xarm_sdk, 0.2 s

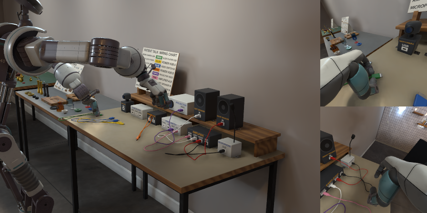R 579 -513 1037, 25 0 -97, -1 -100 0, 20, tips 24 30 133, 25 86 135, 9 54 93. L 622 290 800, 33 -17 -93, -45 -89 0, 5, tips 24 -39 133, 27 -73 136, 8 -54 93. Base. Camera -582 -2102 1571, 57 78 -26, 81 -59 0
right.set_servo_cartesian([578.7, -513.0, 1036.9, 179.9, -14.7, -0.5])
right.set_gripper_position(144)
right.move_thumb(24.0, 29.8, 133.4)
right.move_index(25.3, 86.5, 135.3)
right.move_middle(8.8, 54.3, 92.6)
left.set_servo_cartesian([621.8, 289.6, 799.6, -180.0, -21.5, -26.9])
left.set_gripper_position(34)
left.move_thumb(24.3, -38.6, 133.4)
left.move_index(27.0, -73.1, 136.2)
left.move_middle(8.4, -54.2, 93.3)
base.move(0.0, 0.0, 0.0)

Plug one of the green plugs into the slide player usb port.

right.set_servo_cartesian([578.8, -513.1, 1036.7, 179.9, -14.7, -0.5])
right.move_thumb(23.9, 29.7, 133.4)
right.move_index(25.2, 86.4, 135.3)
right.move_middle(8.9, 54.2, 91.9)
left.set_servo_cartesian([622.0, 289.2, 799.4, -179.9, -21.5, -26.9])
left.set_gripper_position(0)
left.move_thumb(25.3, -47.1, 128.9)
left.move_index(28.5, -64.1, 130.2)
left.move_middle(8.4, -54.2, 90.8)
base.move(0.0, -0.1, 0.0)
